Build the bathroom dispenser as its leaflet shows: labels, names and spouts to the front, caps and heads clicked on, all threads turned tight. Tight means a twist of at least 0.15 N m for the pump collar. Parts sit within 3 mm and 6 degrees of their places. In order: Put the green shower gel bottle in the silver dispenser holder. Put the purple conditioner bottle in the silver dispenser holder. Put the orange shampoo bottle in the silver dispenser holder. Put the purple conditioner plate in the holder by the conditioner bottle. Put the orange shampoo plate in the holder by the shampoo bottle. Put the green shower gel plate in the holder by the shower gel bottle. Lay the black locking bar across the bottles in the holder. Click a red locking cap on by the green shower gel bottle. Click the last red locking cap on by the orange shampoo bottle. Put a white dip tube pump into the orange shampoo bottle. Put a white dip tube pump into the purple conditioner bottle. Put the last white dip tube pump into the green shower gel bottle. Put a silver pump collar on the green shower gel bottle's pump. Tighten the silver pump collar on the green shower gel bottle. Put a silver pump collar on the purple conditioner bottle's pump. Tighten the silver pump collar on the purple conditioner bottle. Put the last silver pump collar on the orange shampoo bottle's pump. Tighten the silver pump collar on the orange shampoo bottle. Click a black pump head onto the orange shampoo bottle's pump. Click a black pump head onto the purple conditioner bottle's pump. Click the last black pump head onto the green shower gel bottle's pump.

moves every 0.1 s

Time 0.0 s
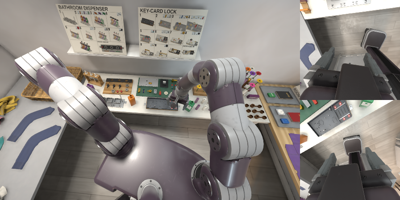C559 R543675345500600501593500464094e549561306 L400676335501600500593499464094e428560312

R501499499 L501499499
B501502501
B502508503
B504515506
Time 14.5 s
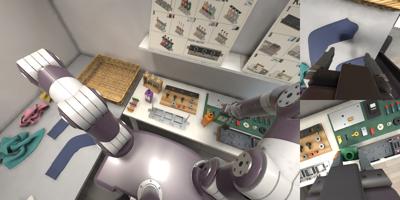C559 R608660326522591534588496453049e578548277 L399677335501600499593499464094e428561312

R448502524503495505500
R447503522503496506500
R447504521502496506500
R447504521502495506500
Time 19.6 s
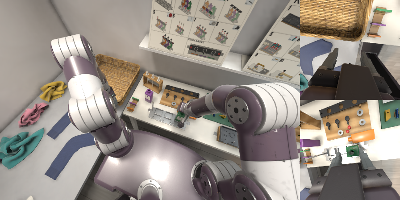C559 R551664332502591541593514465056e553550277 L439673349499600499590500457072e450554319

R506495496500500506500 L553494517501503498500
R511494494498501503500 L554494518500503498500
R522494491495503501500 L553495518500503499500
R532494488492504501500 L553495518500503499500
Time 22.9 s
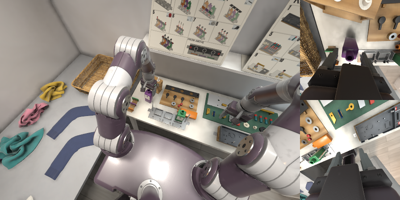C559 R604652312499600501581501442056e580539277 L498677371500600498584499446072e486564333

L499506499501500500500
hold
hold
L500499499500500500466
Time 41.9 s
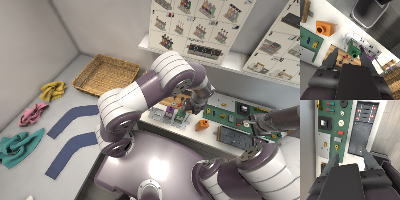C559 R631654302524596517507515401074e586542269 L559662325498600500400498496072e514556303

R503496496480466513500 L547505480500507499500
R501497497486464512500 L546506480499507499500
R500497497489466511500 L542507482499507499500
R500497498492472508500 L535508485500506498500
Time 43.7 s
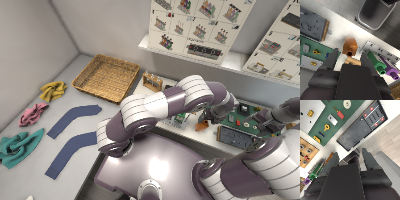C559 R632653301500600501560501420074e593545273 L583671316499600500400499508072e531572299

L499519500
L499516500500501499500
L499511500
hold
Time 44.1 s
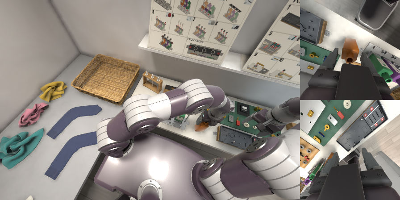C559 R632653301500600501560501420074e593545273 L583678316499600499400499509072e533576300

hold
hold
L499500499500500500466
hold
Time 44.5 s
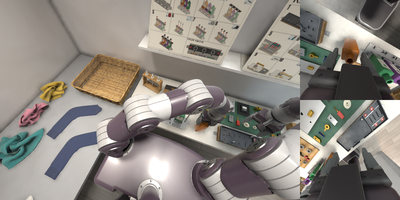C559 R632653301500600501560501420074e593545273 L583678316499600499400499508067e533577300

hold
hold
hold
hold
L497493504500496500500
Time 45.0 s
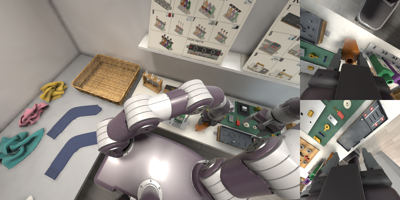C559 R632653301500600501560501420074e593545273 L583678316499600499400499508049e533577300

L495487510500490500500
L492484522500480500500
L489484532500471500500
L487484537500466500500
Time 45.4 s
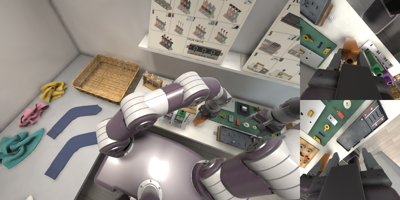C559 R632653301500600501560501420074e593545273 L580672326500600499403499476049e530573304

L486484538501465500500
L484485537501465500500
L483487534500466501500
L480490527500466501500
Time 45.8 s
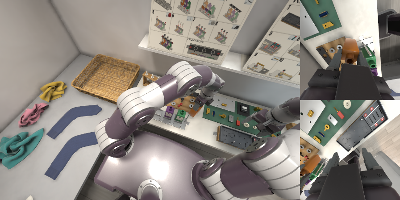C559 R632653301500600501560501420074e593545273 L574667341500600499427499432049e525571311

L476493521501466500500
L472496516501466500500
L469498512500466500500
L468499511500465501500
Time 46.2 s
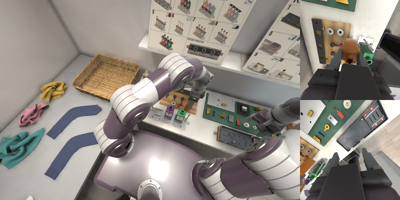C559 R632653301500600501560501420074e593545272 L562666347500600500469500405049e519566315

L468499511500465501500
L468498511500465500500
L468498511500465500500
L468498512500465500500
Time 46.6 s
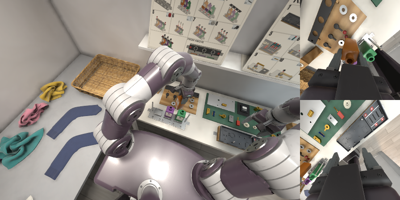C559 R632653301500600501560501420074e594545272 L549666352500600500520500402049e512562317

L468499512500465501500
L468499510500466501500
L468499509500465501500
L466500507500466500500
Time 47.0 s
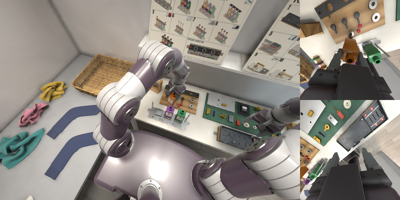C559 R632653301500600501560501420074e594545272 L537666356500600500565500424049e505559320

L463501504500466500500
L462502498501465500500
L463503491500468501500
L468505480500480501500
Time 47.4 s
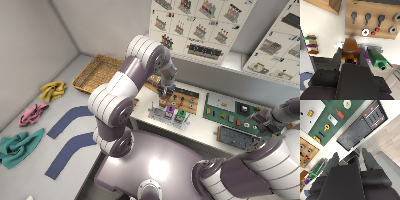C559 R632653301500600501560501420074e594545272 L522667354500600500592500462049e498556320

L474506472
L482505473500499500500
L489503480
L495501489
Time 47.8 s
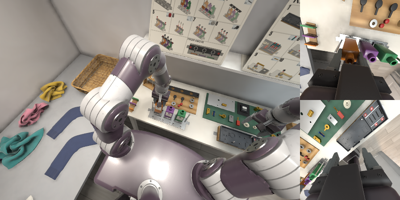C559 R632653301500600501560501420074e594545273 L515669345500600500594500465049e495553316

hold
hold
hold
hold
L499504498
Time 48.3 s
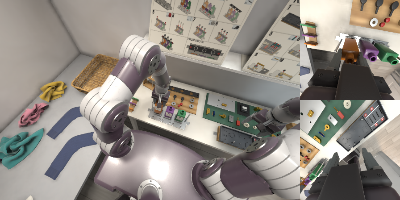C559 R632653301500600501560501420074e594545273 L515669345499600500593500464049e494553315

L499508498499500500500
L500511498
L500511499
L500512499
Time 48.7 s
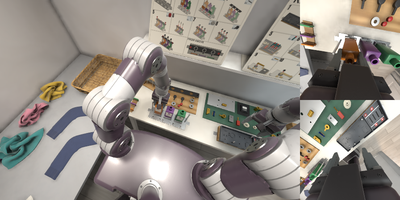C559 R632653301500600501560501420074e594545272 L516674344499600499593500464049e496556317

L500511499
L500507498
hold
hold
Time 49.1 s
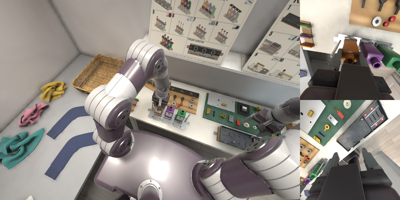C559 R632653301500600501560501420074e594545273 L516677344499600500593501464049e498558319

hold
L500501499500500500510
L500501499500500500507
hold
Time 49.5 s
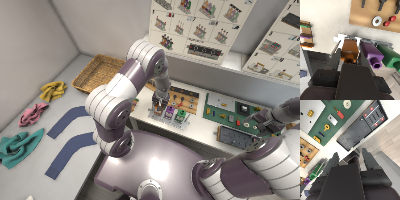C559 R632653301500600501560501420074e594545273 L516677344499600500593501464056e498558319

hold
hold
hold
hold
L499491500
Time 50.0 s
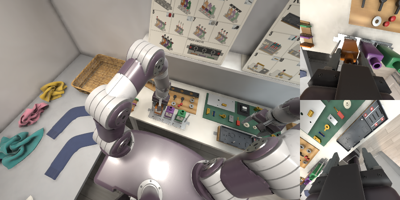C559 R632653301500600501560501420074e594545273 L516677344499600499593501464056e498558319

L499482500
L498470499
L494464499500500499516
L477475502502500499500
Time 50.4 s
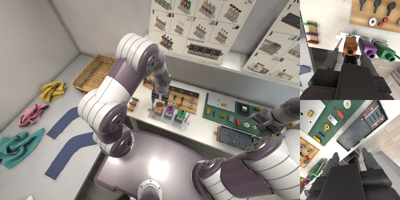C559 R632653301500600501560501420074e594545273 L514665344500600500593500464072e493551314

L459493504504501498500
L449505506506501498500
L446509506506501498500
L445510505507500498500
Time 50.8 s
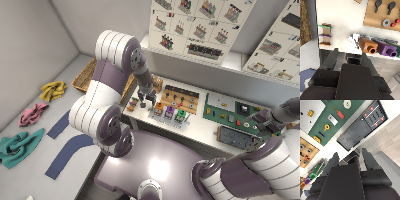C559 R632653301500600501560501420074e594545273 L495667346504600508593499463072e482548312

L446510504507500499500
L445511504507500499500
L445513505507501499500
Re500499500 L448521503506501499500e473527485
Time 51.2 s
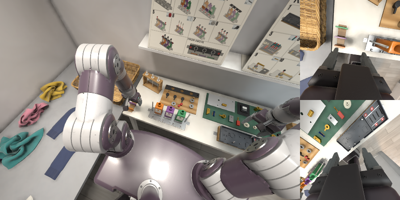C559 R632653301500600501560501420074e594545273 L474672349509598517592499462072e470552308

Re500498500 L456530501505500500500e479532493
R500500500e500498501 L470538501e486536503
Re501498501 L483539500e492535508
Re501498501 L493531499501500501500e496527508
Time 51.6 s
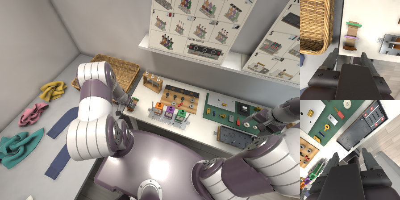C559 R632652301500600501560501420074e595544273 L463686349509597520592499462072e463566308

Re499504500 L497521498e498518506
L498511498e500509503
Le501503501
hold
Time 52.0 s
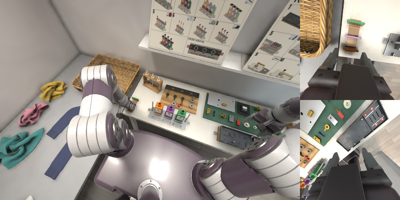C559 R632652301500600501560501420074e594545273 L463690349509597521592500462072e463571310

hold
hold
L504499504501500500500
L509498510502499499500
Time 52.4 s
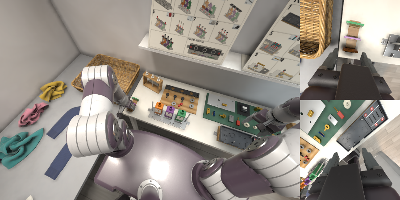C559 R632652301500600501560501420074e594545273 L464690351509597522592500462072e463571310

L511499518503499499500
L510500523504499498500e504505512
L507501521503500498500e502504513
L503501516502500499500
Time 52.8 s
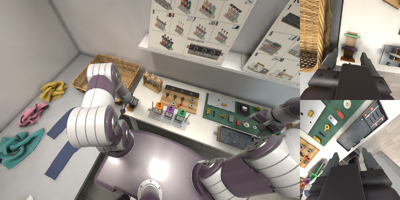C559 R632653301500600501560501420074e594545273 L468691359510596526593500463072e464573315

L501501508
L500499502501500499500
hold
hold
